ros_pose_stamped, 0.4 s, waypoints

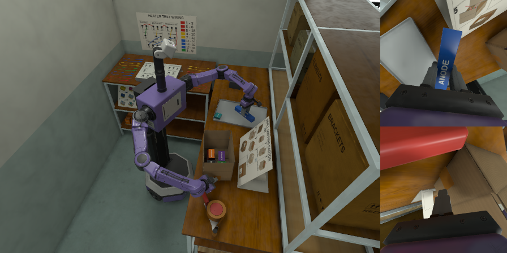R 631 -219 82, 12 80 -59, -91 33 25, 0. L 549 307 204, 0 0 -100, -31 -95 0, 32. Base. Camera 927 -859 1276, -42 56 -72, 81 59 -1
right_pose: {position: {x: 0.6309, y: -0.2186, z: 0.0816}, orientation: {x: -0.467, y: 0.760, z: 0.346, w: 0.293}}
right_gripper: {position: 0.0000}
left_pose: {position: {x: 0.5493, y: 0.3067, z: 0.2043}, orientation: {x: 0.987, y: -0.158, z: 0.000, w: 0.000}}
left_gripper: {position: 0.0315}
base: {forward: 0.0000, left: 0.0000, turn_left: 0.000}

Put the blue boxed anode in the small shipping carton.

right_pose: {position: {x: 0.6306, y: -0.2189, z: 0.0816}, orientation: {x: -0.467, y: 0.759, z: 0.346, w: 0.293}}
left_pose: {position: {x: 0.5653, y: 0.1410, z: 0.2497}, orientation: {x: 0.959, y: -0.284, z: 0.001, w: -0.001}}
left_gripper: {position: 0.0255}
